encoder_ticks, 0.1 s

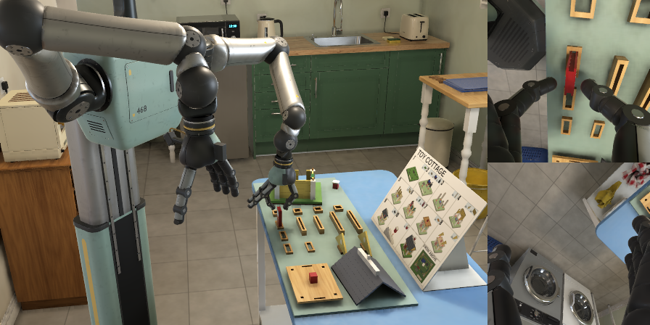R joints 138 40 -130 111 -73 31 63, 496 -253 1242, 0 0 -100, 0 100 0, 126, tips 0 -75 145, 23 74 147, 0 74 147, -23 74 147. L joints 77 81 -121 121 -53 -18 -15, 281 388 889, -7 -6 -100, 74 66 -9, 26, tips 0 23 145, 23 -98 133, 0 -21 146, -23 -102 130. Torso joints 885. Base. Camera 1115 -977 1722, -54 75 -39, 82 57 -3
3623,2504,572,3307,1219,2402,2760,126,0,-75,145,23,74,147,0,74,147,-23,74,147,2925,2969,676,3422,1443,1846,1873,26,0,23,145,23,-98,133,0,-21,146,-23,-102,130,885,0,0,2048

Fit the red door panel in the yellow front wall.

3623,2504,572,3307,1219,2401,2760,126,0,-75,145,23,74,147,0,74,147,-23,74,147,2895,2945,667,3394,1484,1840,1860,19,0,19,145,23,-103,129,0,-18,146,-23,-102,130,885,0,0,2048
